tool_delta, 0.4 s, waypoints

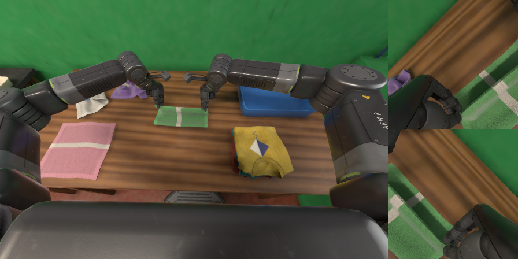R 49 495 409, -1 95 -32, -15 32 94, 0, tips 15 32 125, 24 46 124, 6 46 125, -10 43 56, -22 42 51. L -162 492 420, 0 95 -32, -19 -31 -93, 0, tips 14 -38 125, 23 -51 126, 7 -50 126, -10 -43 56, -22 -42 51. Base. Camera 565, 0 87 50, 100 0 0

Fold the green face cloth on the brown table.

R494522520504501500500t505538483i493485492m497485490r500500500l501499501 L497474520496501500500t506463481i497518491m497518489r500500500l500500500 B500500500
